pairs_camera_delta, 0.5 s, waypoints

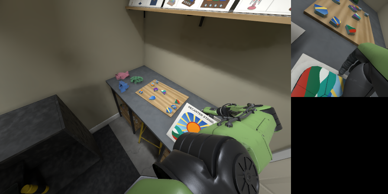R 476 172 793, 1 71 71, -61 -56 57, 34, tips 14 14 124, 15 81 125, 6 45 63, -10 43 55. Base. Head -40 45. Camera 725, 0 -71 -71

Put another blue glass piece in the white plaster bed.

position x=+0 y=-7 z=-6 rotation rx=-1.4 ry=-1.5 rz=+0.9 grip=+3 thumb thumb_x=+0 thumb_y=-2 thumb_z=+0 index index_x=+0 index_y=+0 index_z=+0 middle middle_x=+0 middle_y=-1 middle_z=+3 ring ring_x=+0 ring_y=-1 ring_z=+3 | base forward=+0 left=+0 turn_left=+0.0 | head pan=+0.2 tilt=+0.0
